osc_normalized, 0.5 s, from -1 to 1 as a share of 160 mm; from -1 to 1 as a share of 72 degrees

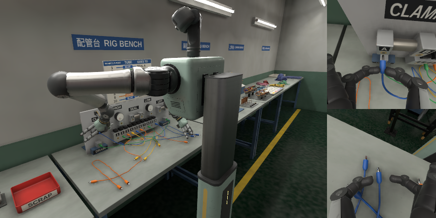R 286 -343 28, -67 -18 -72, -46 87 20, 33, tips 0 -26 129, 23 103 129, 0 25 131, -23 101 131. L 579 279 160, 64 0 -77, -1 -100 0, 8, tips 0 15 128, 23 -104 128, 0 -10 131, -23 -99 133. Base. Camera -455 729 637, 67 -68 -29, -72 -70 -2

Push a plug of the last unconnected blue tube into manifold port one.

[0.001, 0.016, -0.102, 0.013, 0.004, 0.007, 0.70, 0.000, 0.015, 0.002, 0.000, 0.000, 0.000, 0.000, -0.037, 0.000, 0.000, 0.000, 0.000, 0.076, -0.001, -0.004, 0.001, 0.002, -0.004, 1.00, 0.000, 0.000, 0.000, 0.000, 0.000, 0.000, 0.000, 0.000, 0.000, 0.000, 0.000, 0.000, 0.000, 0.000, 0.000]
